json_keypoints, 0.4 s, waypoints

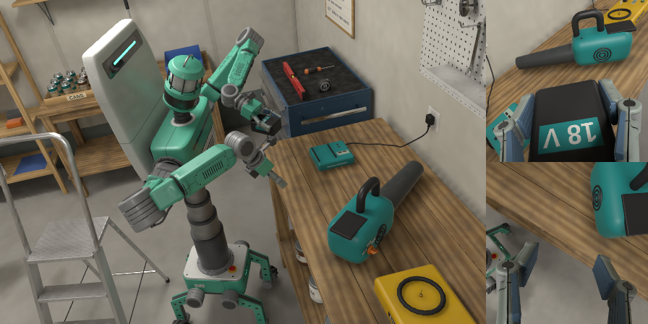R 440 -318 1188, 39 31 -87, 63 -77 1, 63. L 394 18 1202, 82 -39 -41, -44 -90 -1, 69. Base. Camera 642 -1395 2057, -22 78 -58, 97 16 -15
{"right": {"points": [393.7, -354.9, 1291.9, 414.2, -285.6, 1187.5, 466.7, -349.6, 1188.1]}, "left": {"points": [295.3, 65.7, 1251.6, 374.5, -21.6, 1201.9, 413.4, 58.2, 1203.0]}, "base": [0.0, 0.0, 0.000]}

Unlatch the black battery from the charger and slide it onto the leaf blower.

{"right": {"points": [395.8, -342.5, 1295.0, 415.9, -273.6, 1190.2, 468.5, -337.6, 1191.0]}, "left": {"points": [297.4, 78.3, 1251.3, 378.3, -5.0, 1201.4, 413.1, 66.0, 1202.1]}, "base": [30.3, -42.5, -0.061]}
